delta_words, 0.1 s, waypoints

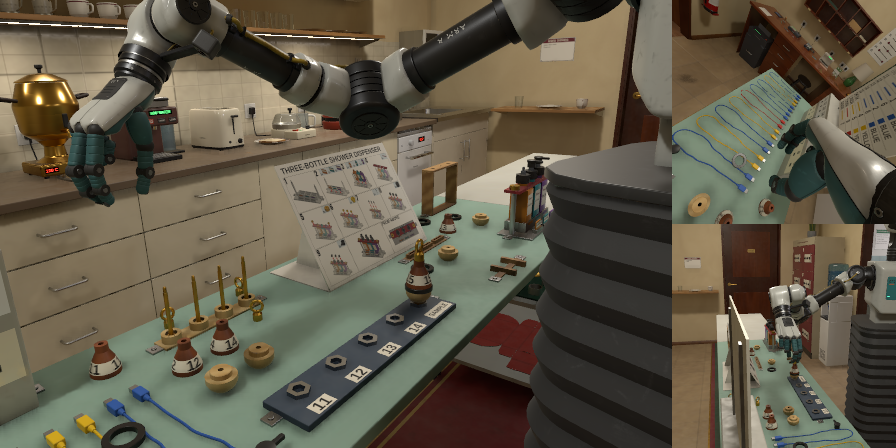R -273 131 609, 0 100 1, -53 0 -85, 40, tips 14 19 124, 24 75 126, 6 75 125, -10 40 66, -22 39 59. Base. Camera 459, -1 29 96, 100 3 0

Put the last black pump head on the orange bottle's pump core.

R right 24 down 31 near 16 ccw 7 close 1t500500500i500500500m500499500r500500500l500501500 B501500500
